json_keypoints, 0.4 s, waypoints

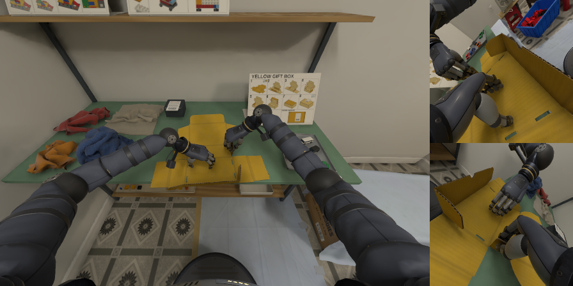R 592 -84 57, 7 1 -100, -14 99 0, 0, tips 13 39 124, 19 51 125, 4 51 125, -12 50 122, -28 50 110. L 521 64 17, 11 -1 -99, -1 100 -1, 70, tips 14 -3 124, 22 -87 125, 4 -89 125, -12 -90 122, -27 -90 109. Base. Head 0 46. Camera 126 0 576, 70 0 -71, 0 -100 0
{"right": {"points": [583.3, -85.6, 176.8, 593.3, -94.3, 57.1, 590.6, -74.5, 57.1], "thumb": [12.9, 38.9, 123.5], "index": [19.2, 51.1, 125.0], "middle": [4.4, 50.9, 124.5], "ring": [-12.3, 50.0, 122.2], "little": [-28.2, 49.6, 109.6]}, "left": {"points": [508.6, 65.6, 136.2, 520.8, 109.1, 16.2, 522.0, 18.9, 17.6], "thumb": [13.6, -3.0, 123.7], "index": [22.2, -87.3, 124.8], "middle": [4.1, -89.3, 125.1], "ring": [-12.4, -89.9, 121.6], "little": [-27.4, -90.3, 108.8]}, "base": [0.0, 0.0, 0.000], "head": [0.001, 0.799]}

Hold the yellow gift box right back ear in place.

{"right": {"points": [528.8, -90.8, 148.9, 562.6, -96.0, 33.4, 559.9, -76.2, 33.5], "thumb": [20.2, 73.0, 105.2], "index": [19.3, 33.3, 116.1], "middle": [4.8, 42.9, 120.2], "ring": [-11.3, 45.0, 119.2], "little": [-27.2, 47.7, 108.6]}, "left": {"points": [510.7, 69.0, 112.7, 521.8, 113.6, -6.7, 523.6, 25.1, -6.8], "thumb": [14.8, -5.7, 124.3], "index": [20.6, -88.6, 125.3], "middle": [4.2, -88.5, 125.2], "ring": [-12.4, -90.1, 121.6], "little": [-27.6, -92.0, 108.9]}, "base": [0.1, 0.0, 0.000]}
